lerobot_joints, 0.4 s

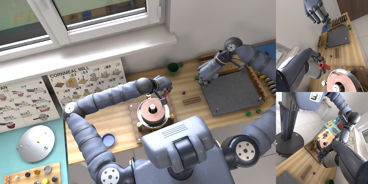R joints 104 68 -97 105 131 -81 -70, 423 -256 332, 0 0 -100, -27 96 0, 0, tips 15 42 124, 24 50 125, 6 50 125, -10 41 60, -21 40 54. L joints 84 26 -84 113 66 -61 32, 456 -63 278, 3 -4 -100, -50 86 -5, 12, tips 15 -34 124, 24 -60 125, 6 -61 125, -10 -43 56, -22 -42 51. Torso joints 748. Base. Camera -73 90 1307, 48 -2 -88, -21 -97 -9
{"right_j1.pos": 103.9, "right_j2.pos": 68.0, "right_j3.pos": -97.0, "right_j4.pos": 105.1, "right_j5.pos": 131.4, "right_j6.pos": -81.0, "right_j7.pos": -70.2, "right_grip.pos": 0, "right_thumb_x.pos": 15.3, "right_thumb_y.pos": 41.6, "right_thumb_z.pos": 123.9, "right_index_x.pos": 23.9, "right_index_y.pos": 49.9, "right_index_z.pos": 125.4, "right_middle_x.pos": 6.2, "right_middle_y.pos": 49.9, "right_middle_z.pos": 124.9, "right_ring_x.pos": -9.9, "right_ring_y.pos": 41.3, "right_ring_z.pos": 60.4, "right_little_x.pos": -21.3, "right_little_y.pos": 40.2, "right_little_z.pos": 54.3, "left_j1.pos": 84.3, "left_j2.pos": 25.6, "left_j3.pos": -84.0, "left_j4.pos": 113.2, "left_j5.pos": 66.4, "left_j6.pos": -60.7, "left_j7.pos": 31.8, "left_grip.pos": 13, "left_thumb_x.pos": 15.0, "left_thumb_y.pos": -33.8, "left_thumb_z.pos": 123.5, "left_index_x.pos": 23.7, "left_index_y.pos": -60.2, "left_index_z.pos": 125.2, "left_middle_x.pos": 6.3, "left_middle_y.pos": -61.5, "left_middle_z.pos": 124.8, "left_ring_x.pos": -10.5, "left_ring_y.pos": -43.1, "left_ring_z.pos": 55.8, "left_little_x.pos": -22.0, "left_little_y.pos": -41.8, "left_little_z.pos": 51.0, "t1.pos": 748.5, "forward.pos": 0.0, "left.pos": 0.0, "turn_left.pos": 0.0}

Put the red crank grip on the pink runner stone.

{"right_j1.pos": 104.0, "right_j2.pos": 68.0, "right_j3.pos": -97.0, "right_j4.pos": 105.1, "right_j5.pos": 131.4, "right_j6.pos": -81.1, "right_j7.pos": -70.2, "right_grip.pos": 0, "right_thumb_x.pos": 15.6, "right_thumb_y.pos": 44.6, "right_thumb_z.pos": 123.1, "right_index_x.pos": 23.2, "right_index_y.pos": 48.1, "right_index_z.pos": 125.2, "right_middle_x.pos": 5.9, "right_middle_y.pos": 48.4, "right_middle_z.pos": 124.8, "right_ring_x.pos": -10.0, "right_ring_y.pos": 41.4, "right_ring_z.pos": 60.5, "right_little_x.pos": -20.9, "right_little_y.pos": 39.9, "right_little_z.pos": 54.6, "left_j1.pos": 83.8, "left_j2.pos": 28.6, "left_j3.pos": -83.7, "left_j4.pos": 117.8, "left_j5.pos": 65.7, "left_j6.pos": -61.5, "left_j7.pos": 34.0, "left_grip.pos": 0, "left_thumb_x.pos": 17.0, "left_thumb_y.pos": -53.8, "left_thumb_z.pos": 116.5, "left_index_x.pos": 21.5, "left_index_y.pos": -50.6, "left_index_z.pos": 122.0, "left_middle_x.pos": 5.8, "left_middle_y.pos": -51.6, "left_middle_z.pos": 120.2, "left_ring_x.pos": -10.7, "left_ring_y.pos": -43.4, "left_ring_z.pos": 55.6, "left_little_x.pos": -21.5, "left_little_y.pos": -41.7, "left_little_z.pos": 51.0, "t1.pos": 748.3, "forward.pos": 0.0, "left.pos": 0.0, "turn_left.pos": 0.0}
